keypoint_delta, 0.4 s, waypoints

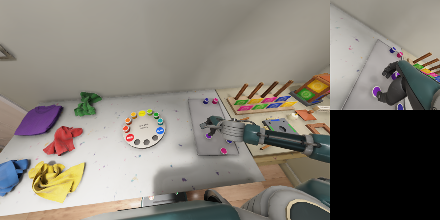R 253 569 298, -2 100 1, 16 -1 99, 47, tips 15 16 124, 23 78 126, 7 77 126, -10 40 66, -22 39 59. Base. Camera 654, 0 79 61, 100 0 0

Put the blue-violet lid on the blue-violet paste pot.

R632515458505500495506499504t500500500i500500500m500501501r500500500l501500500 B500500500
